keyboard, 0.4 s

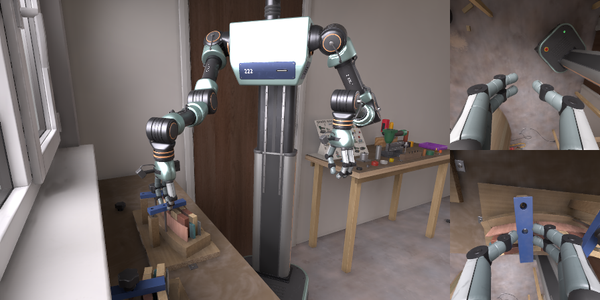R -181 373 798, -1 100 7, -56 -6 83, 20, tips 0 -19 144, 12 19 146, -12 19 146. L 374 303 885, 0 100 1, -33 -1 94, 23, tips 0 21 145, 12 -19 146, -12 -19 146. Base. Camera 1320, 0 25 97, 100 1 0

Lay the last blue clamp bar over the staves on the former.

R> f5 e1 x15
